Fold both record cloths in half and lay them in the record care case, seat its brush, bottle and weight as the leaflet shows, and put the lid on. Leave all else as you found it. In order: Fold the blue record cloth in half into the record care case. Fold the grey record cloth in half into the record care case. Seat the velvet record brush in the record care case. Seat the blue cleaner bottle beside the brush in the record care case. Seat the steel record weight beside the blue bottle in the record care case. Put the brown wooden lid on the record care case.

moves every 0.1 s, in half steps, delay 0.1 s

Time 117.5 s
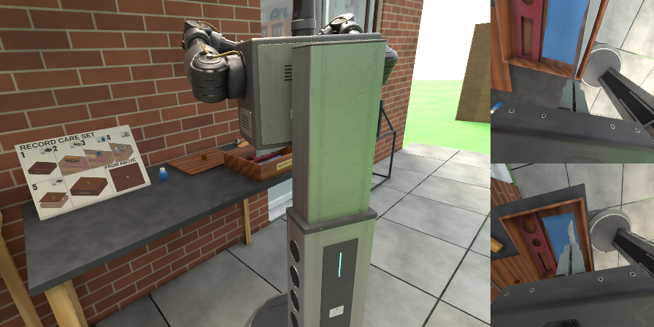C520 R549567565500600500565500424002e605473559 L512567532500600500566500425002e456474523

hold
hold
hold
hold
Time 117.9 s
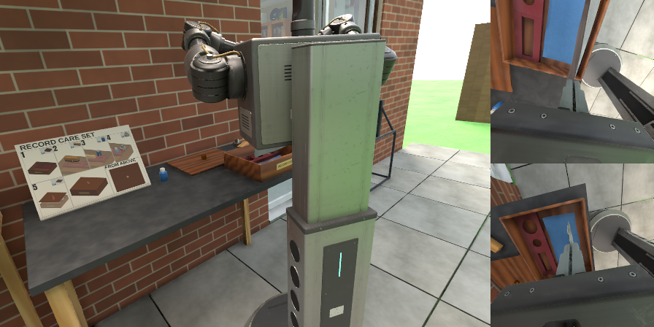C520 R549567565500600500565500424002e605473559 L512567533500600500566500425002e456474523

hold
hold
hold
R502500498 L502500500
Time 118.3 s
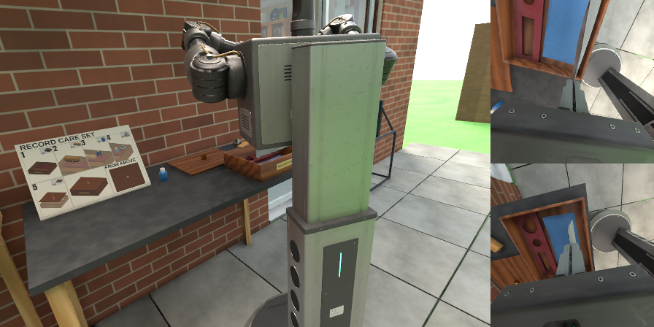C520 R549567565500600500565500424002e605473559 L511567533500600500566500425002e456474523

R514502496500502500500 L512504498500502500500
R527510492 L522512497500504500500
R539536488500504500500 L531536491500506500500
R540562484 L533560489
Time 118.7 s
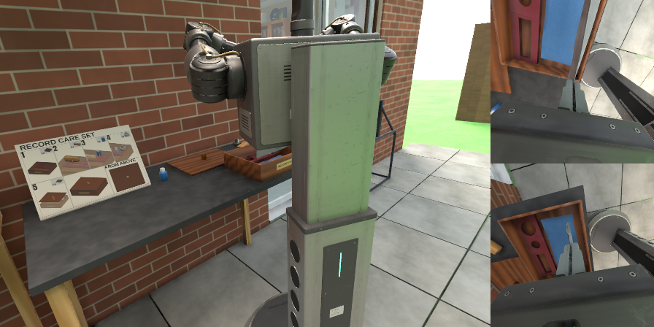C520 R553570564500600500564500423002e609474560 L515570532500600500564500423002e459476524

R530582485 L525580488
R513588492 L511586494
R496582503 L496582503
R486570514 L486570514e499548510
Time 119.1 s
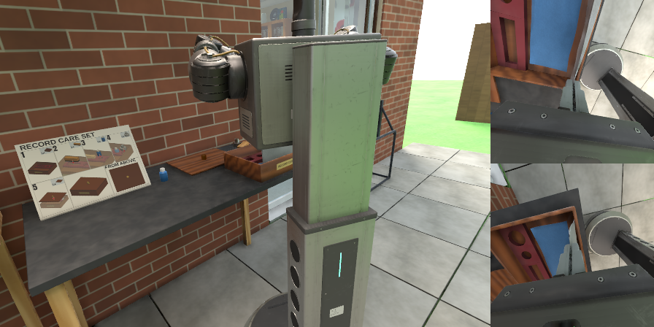C520 R557586562500600500564500423002e609486563 L518586531500600500564500423002e464489528

R476554528 L476556528
R469546537500500502500 L469546537
R466544541 L466544541
R466546541 L464546542
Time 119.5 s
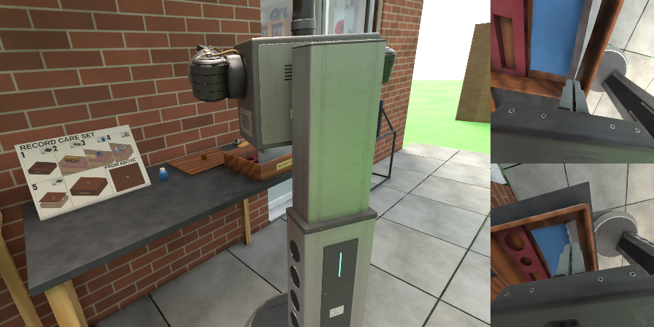C520 R552596569500600500563500423002e603494565 L513596537500600500564500423002e461496529

R467546539 L465548539
R467548539 L467548539
R469548537 L469548537
R469548537 L469548539
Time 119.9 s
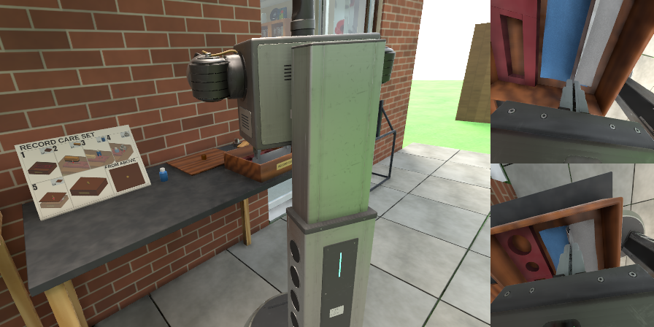C520 R545605576500600499564500423002e595502566 L506605545500600500564500423002e457503529

R471546537 L469546537
R471544537 L471542535
R471540535 L472538532e500520502
R472534532 L474534532e502520502
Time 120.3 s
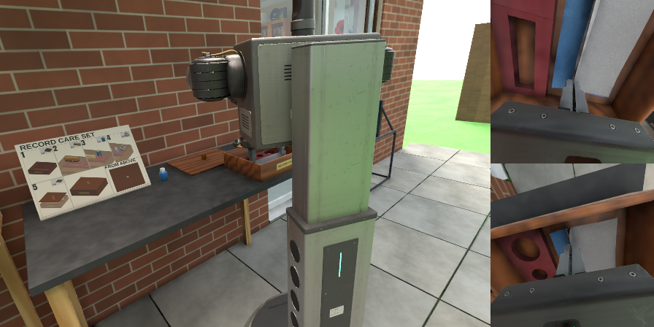C520 R539614583500600499564500423002e587509565 L500614552500600500564500423002e456509529

R479526525 L480526527
R486518518 L486520518
R493510509 L493510507
hold
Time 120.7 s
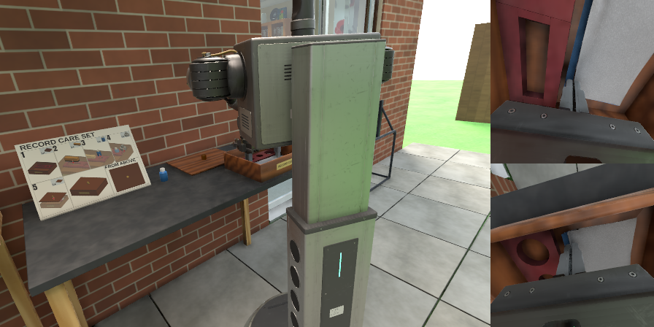C520 R536618587500600500564500423002e581513564 L497618556500600500564500423002e456512529

L500498500
hold
hold
R498500500500500500516 L500500500500500500516
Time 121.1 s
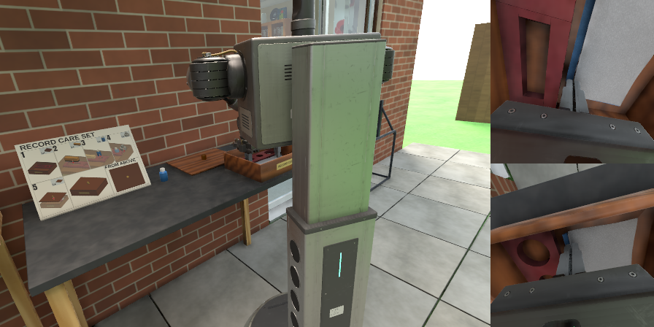C520 R536618587500600500564500423002e582513564 L497618556500600500564500423002e456511529

hold
R500500498
hold
hold
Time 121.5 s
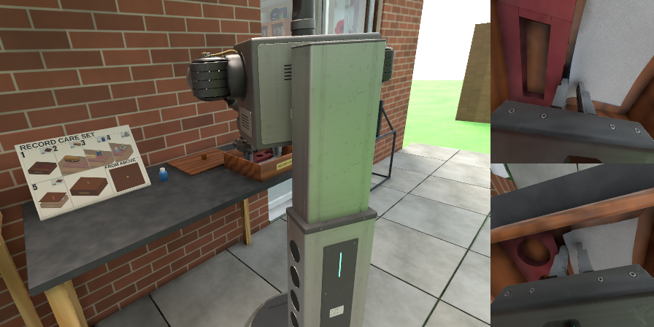C520 R536618587500600500564500423018e581513564 L497618556500600500564500423018e456511529

L500500500
R500492500 L500494500
R500480500 L500484500
R500460500 L500466500
R500436500 L500444498
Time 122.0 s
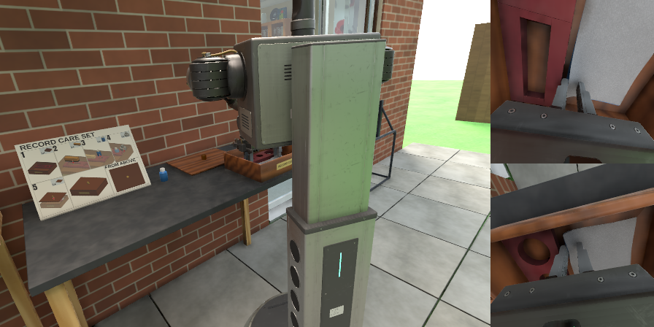C520 R536616587500600500564500423018e582511564 L497616556500600500564500423018e456509529

R502412500500500500508 L500422500
R504392499 L500404500e489426494
R514388496500500500528e526414496 L500400500e491420491
R533400493 L500406498
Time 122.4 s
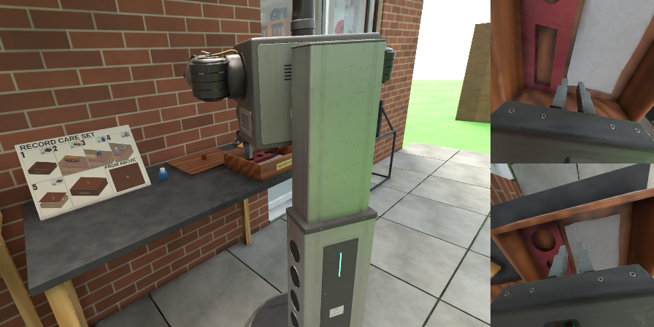C520 R537599587499600500564501423033e587497564 L497601556500600500564500423018e453497528

R557420490500500498522 L500424498
R585442486 L500446500
R598458482 L502468502
R598472482 L502486500
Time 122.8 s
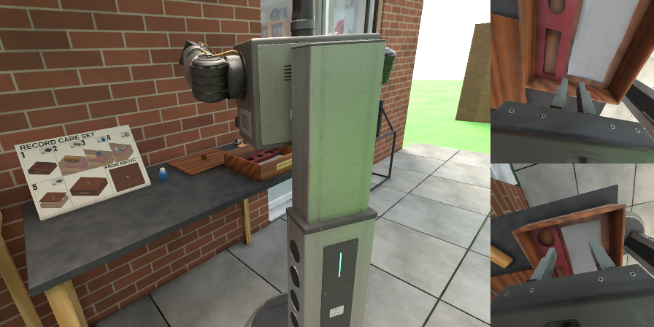C520 R549584585500600501564500423062e602486564 L497587556500600500564500423018e452488526

R583480484
R559488489
R533492493
hold
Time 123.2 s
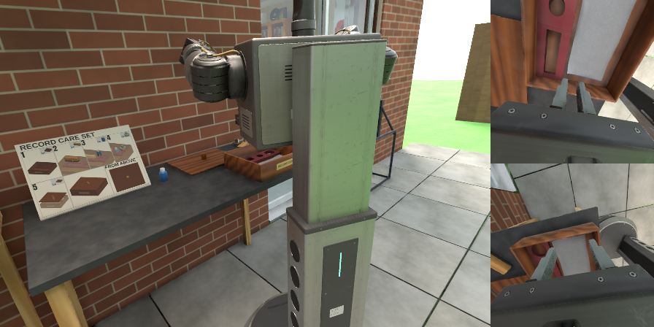C520 R563580582500600500564500423062e615483562 L498586556500600500564500423018e452488526

R504498499
hold
hold
B501500497
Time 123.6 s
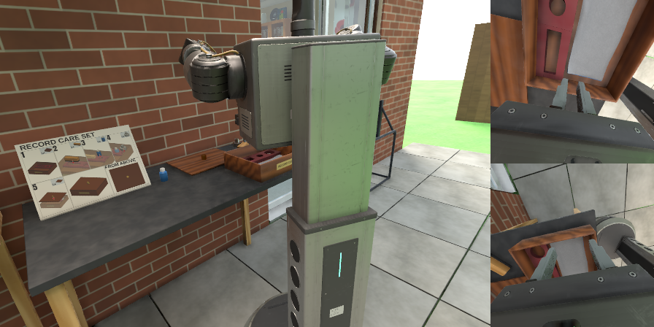C520 R564580582500600500564500423062e615483562 L497586556500600500564500423018e452488526

B506500487
B514500471
R505504503 B522499458
R507506505 L505502507498502502500 B527499448
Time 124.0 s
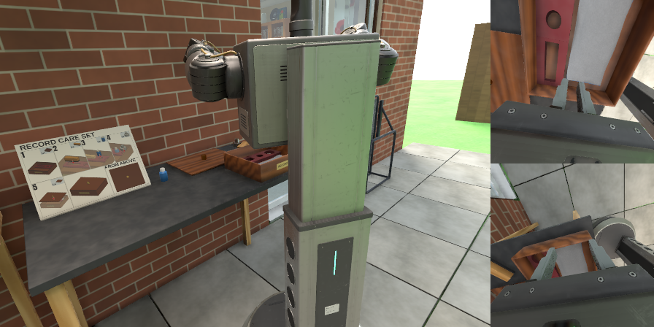C520 R576580584501600500556500417062e625483560 L507586564501600500556500417018e459488539

B531499442
R502500500 L502500502 B533499437
B534499434
B531499436
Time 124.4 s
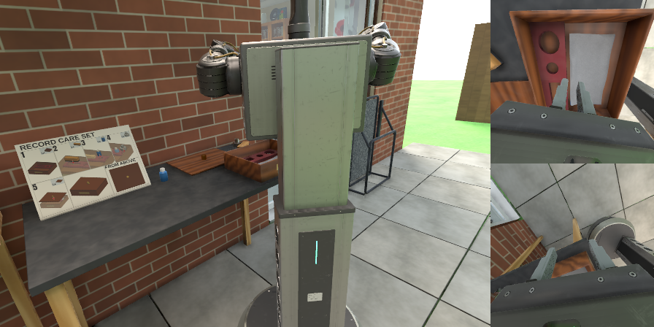C520 R602580589500600500539500408062e645483555 L530586583500600500539500408018e479488567

B528499443
B522499454
B515500469
R493496497 B507500484
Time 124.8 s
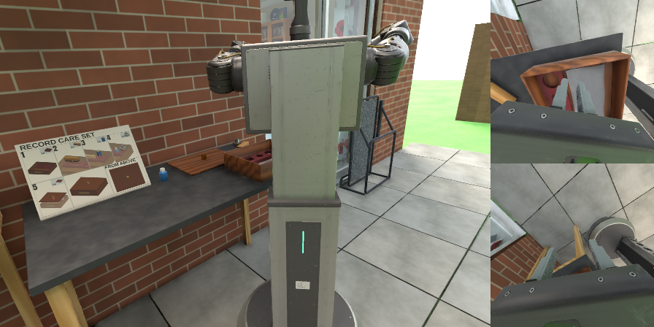C520 R622581590500600500526500404062e659483550 L550587593499600500526500403018e496488584

L491496495
R492496499
hold
hold
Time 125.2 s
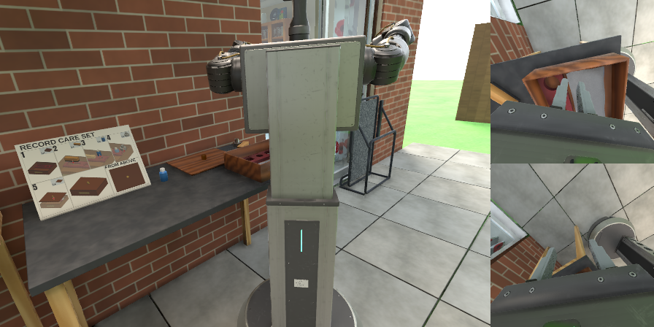C520 R621580589500600500526500403062e659483550 L549586593500600500525500403018e496488585

L502502502500498500500
R502500500
hold
hold
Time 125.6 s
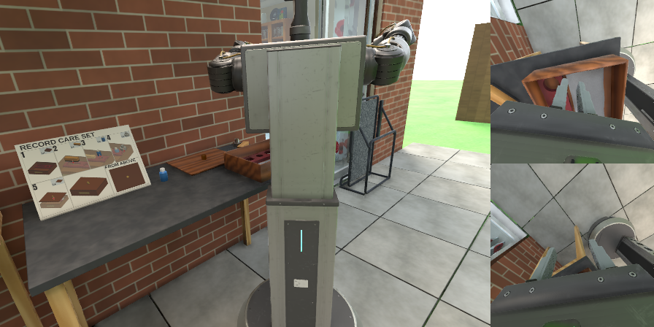C520 R622580589500600500525500403062e659483549 L550586593500600500525500403018e496488585

hold
hold
L491500509500496500518
L477500520500488500538
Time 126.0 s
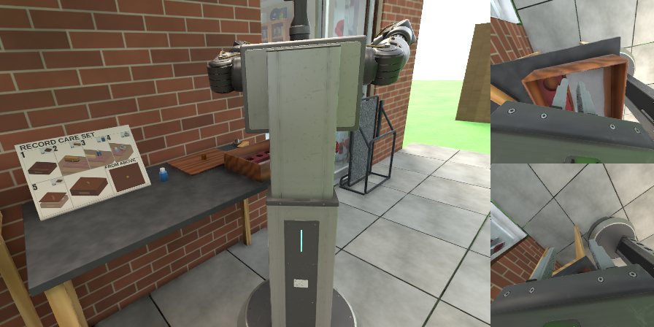C520 R622580589500600500525500403062e659483549 L550586594500600500526500403018e496488585

L453500535500478500500
L433500550500470500538
L415500567500462500500
L404500577500456500500
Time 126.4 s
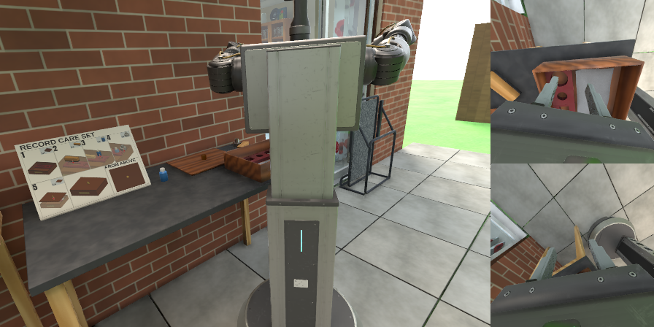C520 R622580589500600500525500403062e659483549 L538586603500600500543500410062e486489587

L397500582500454500500e426506503
L397500582500452500500e433504500
L397500582500452500500e443506498
L397500582500452500500e449510497
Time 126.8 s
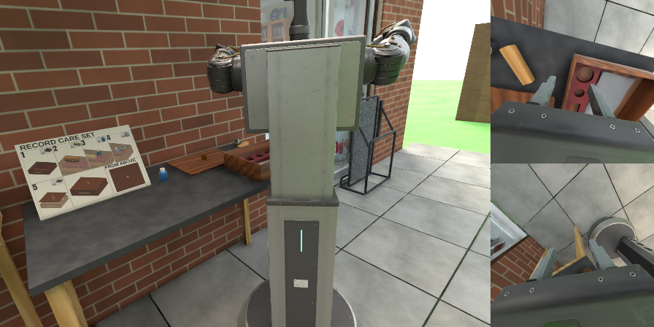C520 R622580589500600500525500403062e659483549 L518587618500600499570499428062e473491587

L395500582502454500500
L400502579502454500500
L409512572500458500500
L422524562500464502500
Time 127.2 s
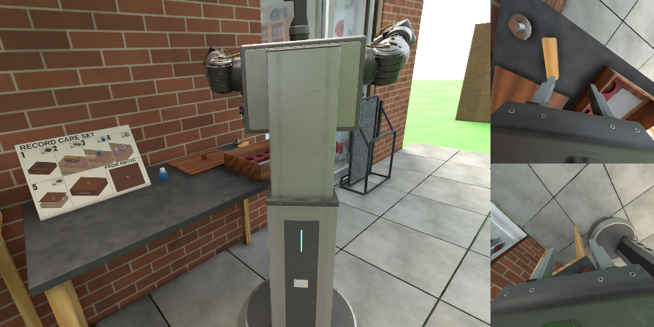C520 R622580589500600500525500403062e659483549 L499587634501600499588499453062e466494587

L444548545500474502500
L466566529502484502500
L484576514502492500500
L495574505
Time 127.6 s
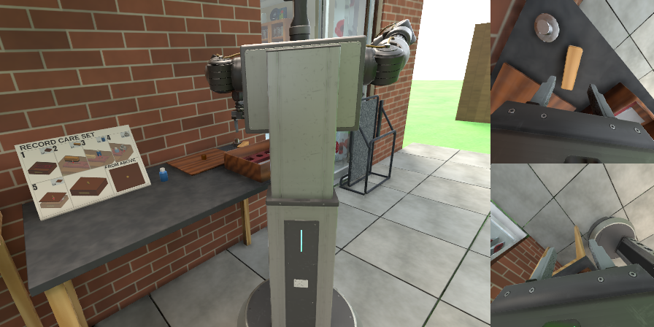C520 R622580589500600500525500403062e659483549 L490599640500600499594500465062e468504588

L498558500
L502538500
L502518500
hold
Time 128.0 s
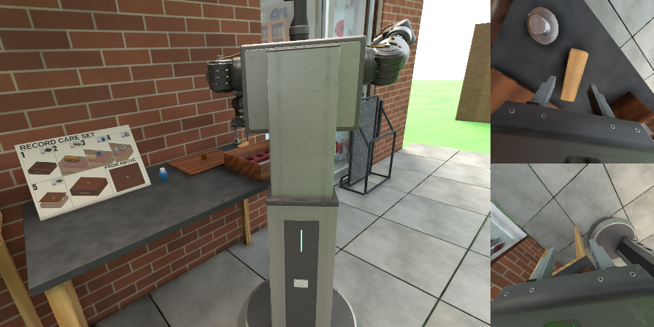C520 R622580589500600500525500403062e659483549 L490607640500600500594500465062e469511588

hold
hold
L498510498
L498522498
L497538496500500502500
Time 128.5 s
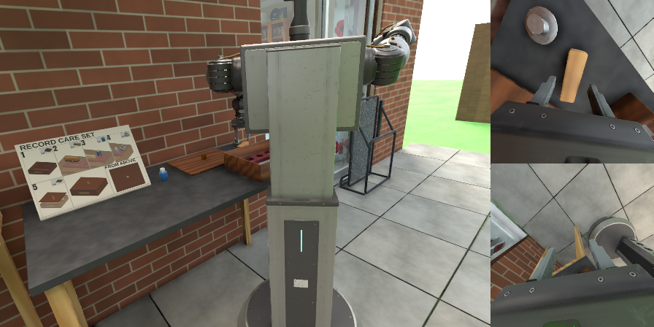C520 R622580589500600500525500403062e659483549 L490608640500600500594500465062e469512588

L500544498
L500538498
L500526500500500500460
L500512500500500500460
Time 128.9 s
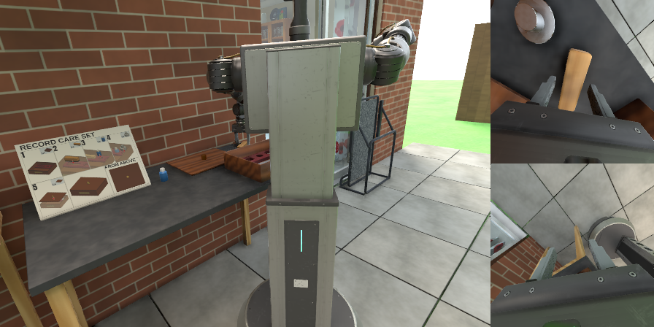C520 R622580589500600500525500403062e659483549 L490616640500600500594500465062e471518588

L500506500500500500460
L500502500500500500460
L500502500500500500490
L500502500500500500490
